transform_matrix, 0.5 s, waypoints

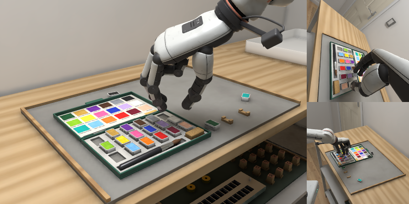R 388 308 83, 28 2 -96, 21 97 8, 30, tips 21 41 177, 34 92 178, 9 92 178, -14 57 94, -30 55 84. Base. Camera -175 458 339, 90 -17 -41, -19 -98 -1
matrix: -0.937 0.210 0.278 0.388 0.223 0.975 0.017 0.308 -0.268 0.078 -0.960 0.083; gripper: 0.030; thumb: 0.021 0.041 0.177; index: 0.034 0.092 0.178; middle: 0.009 0.092 0.178; ring: -0.014 0.057 0.094; little: -0.030 0.055 0.084
base: 0.000 0.000 0.000

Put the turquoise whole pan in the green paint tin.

matrix: -0.726 0.683 0.081 0.491 0.683 0.730 -0.031 0.132 -0.080 0.033 -0.996 0.073; gripper: 0.031; thumb: 0.021 0.040 0.177; ring: -0.014 0.058 0.093
